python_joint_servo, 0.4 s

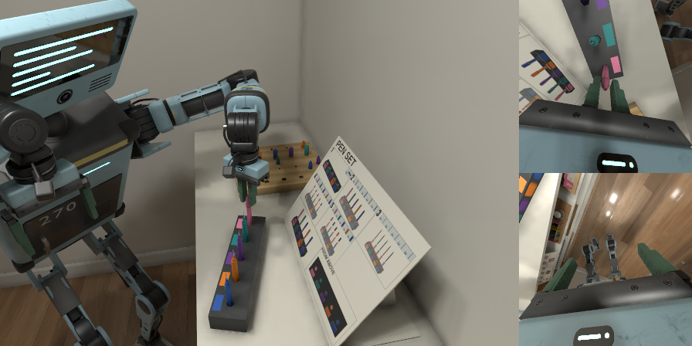R joints 150 34 -80 121 -56 99 -88, 347 -115 1065, 0 0 -100, 0 -100 0, 110. L joints 143 60 -101 117 -78 91 146, 455 287 934, 0 -1 -100, -100 -1 0, 19. Torso joints 334. Base. Camera 952 -259 1489, -54 65 -54, 79 62 -4
right.servo_j([2.623, 0.602, -1.395, 2.114, -0.980, 1.727, -1.544])
right.gripper.move(0.110)
left.servo_j([2.489, 1.050, -1.769, 2.037, -1.358, 1.584, 2.557])
left.gripper.move(0.019)
torso.move(0.334)
base.move(0.000, 0.000, 0.000)

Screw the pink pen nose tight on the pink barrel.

right.servo_j([2.624, 0.602, -1.394, 2.114, -0.979, 1.728, -1.544])
left.servo_j([2.477, 1.048, -1.754, 2.032, -1.356, 1.593, 1.940])
left.gripper.move(0.000)
